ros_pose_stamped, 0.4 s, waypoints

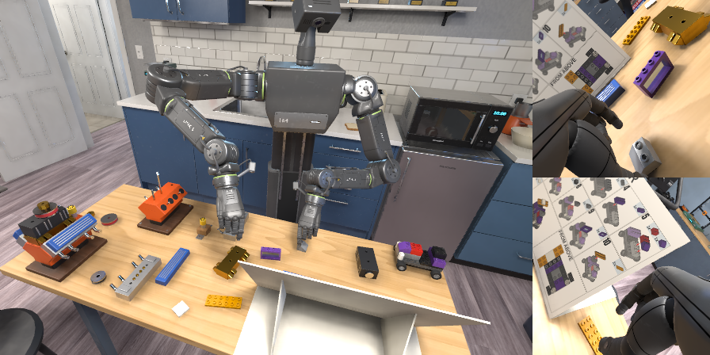R 564 -182 1042, 0 0 -100, 94 34 0, 18, tips 13 18 105, 13 60 105, 6 36 62, -9 34 55, -18 33 50. L 420 15 900, 0 0 -100, -94 34 0, 37, tips 13 -5 105, 13 -73 105, 5 -37 62, -8 -34 55, -18 -33 50. Base. Camera 1072 -106 1508, -86 -1 -51, -4 100 4
right_pose: {position: {x: 0.5635, y: -0.1819, z: 1.0415}, orientation: {x: -0.573, y: -0.819, z: 0.000, w: 0.002}}
right_gripper: {position: 0.0177}
right_thumb: {thumb_x: 0.0132, thumb_y: 0.0182, thumb_z: 0.1050}
right_index: {index_x: 0.0127, index_y: 0.0604, index_z: 0.1055}
right_middle: {middle_x: 0.0056, middle_y: 0.0365, middle_z: 0.0624}
right_ring: {ring_x: -0.0086, ring_y: 0.0338, ring_z: 0.0554}
right_little: {little_x: -0.0181, little_y: 0.0327, little_z: 0.0499}
left_pose: {position: {x: 0.4197, y: 0.0146, z: 0.8998}, orientation: {x: 0.573, y: -0.819, z: -0.001, w: 0.002}}
left_gripper: {position: 0.0372}
left_thumb: {thumb_x: 0.0126, thumb_y: -0.0051, thumb_z: 0.1046}
left_index: {index_x: 0.0126, index_y: -0.0734, index_z: 0.1054}
left_middle: {middle_x: 0.0050, middle_y: -0.0366, middle_z: 0.0624}
left_ring: {ring_x: -0.0085, ring_y: -0.0338, ring_z: 0.0554}
left_little: {little_x: -0.0176, little_y: -0.0331, little_z: 0.0500}
base: {forward: 0.0000, left: 0.0000, turn_left: 0.000}

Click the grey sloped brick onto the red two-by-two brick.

right_pose: {position: {x: 0.5636, y: -0.1819, z: 1.0415}, orientation: {x: -0.573, y: -0.819, z: 0.000, w: 0.002}}
right_gripper: {position: 0.0178}
right_thumb: {thumb_x: 0.0130, thumb_y: 0.0181, thumb_z: 0.1050}
right_middle: {middle_x: 0.0056, middle_y: 0.0363, middle_z: 0.0622}
right_ring: {ring_x: -0.0086, ring_y: 0.0339, ring_z: 0.0556}
right_little: {little_x: -0.0174, little_y: 0.0328, little_z: 0.0491}
left_pose: {position: {x: 0.4198, y: 0.0162, z: 0.8967}, orientation: {x: 0.573, y: -0.819, z: -0.001, w: 0.002}}
left_gripper: {position: 0.0369}
left_thumb: {thumb_x: 0.0126, thumb_y: -0.0072, thumb_z: 0.1046}
left_index: {index_x: 0.0126, index_y: -0.0709, index_z: 0.1054}
left_middle: {middle_x: 0.0048, middle_y: -0.0368, middle_z: 0.0616}
left_ring: {ring_x: -0.0085, ring_y: -0.0339, ring_z: 0.0552}
left_little: {little_x: -0.0174, little_y: -0.0333, little_z: 0.0500}
